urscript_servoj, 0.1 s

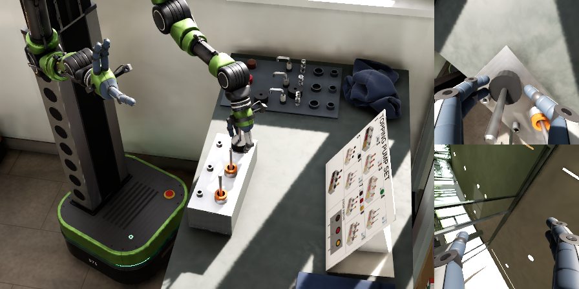R joints 21 -18 142 3 -30 -3, 491 -375 628, 68 -24 69, -65 24 72, 126, tips 0 -75 146, 12 74 147, -12 74 147. L joints -22 22 70 5 -59 170, 600 0 141, -10 6 -99, 85 -51 -12, 58, tips 0 38 145, 12 -37 146, -12 -37 146. Torso joints 791. Base. Camera 1338 -1191 1551, -40 58 -71, 84 55 -3
servoj([0.3724, -0.3094, 2.4742, 0.0511, -0.5235, -0.0456]) # right
rq_move(0) # right
set_thumb([0.000, -0.075, 0.146]) # right
set_index([0.012, 0.074, 0.147]) # right
set_middle([-0.012, 0.074, 0.147]) # right
servoj([-0.3902, 0.3863, 1.2132, 0.0952, -1.0250, 2.9716]) # left
rq_move(138) # left
set_thumb([0.000, 0.038, 0.145]) # left
set_index([0.012, -0.037, 0.146]) # left
set_middle([-0.012, -0.037, 0.146]) # left
set_torso([0.791])
set_base([0.000, 0.000, 0.0000])

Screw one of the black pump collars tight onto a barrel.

servoj([-0.3923, 0.3848, 1.2148, 0.0863, -1.0240, 2.9863]) # left
rq_move(136) # left
set_index([0.012, -0.036, 0.146]) # left
